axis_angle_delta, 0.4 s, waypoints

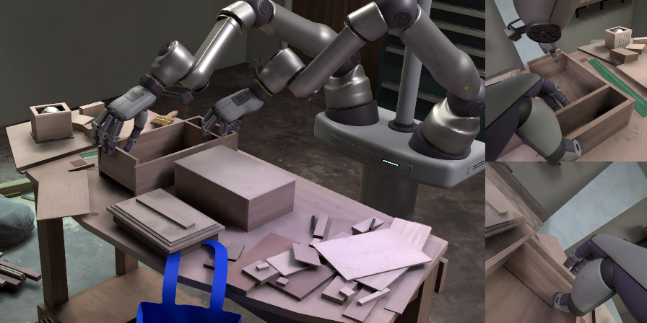R 791 -261 88, 21 -16 -96, 98 8 20, 37, tips 17 29 137, 25 83 141, 5 81 143, -16 99 134. L 531 -193 75, -1 -38 -93, -99 16 -5, 53, tips 17 -14 137, 26 -85 138, 5 -82 138, -11 -27 70. Camera 1684 1038 790, -64 -64 -42, -72 70 4

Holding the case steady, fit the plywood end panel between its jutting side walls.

right position: -0.1 0.0 -1.4; gripper: 3.6; thumb: 0.0 0.0 0.0; index: 0.0 -0.1 0.0; middle: 0.0 -0.2 -0.1; ring: 0.0 0.1 0.0
left position: 0.0 0.0 0.0; rotation: -0.11 0.11 -0.99 0.1; gripper: 3.8; thumb: 0.0 -2.8 -0.5; index: -0.1 1.4 -0.2; middle: 0.0 1.3 -0.3; ring: 0.0 0.0 0.0
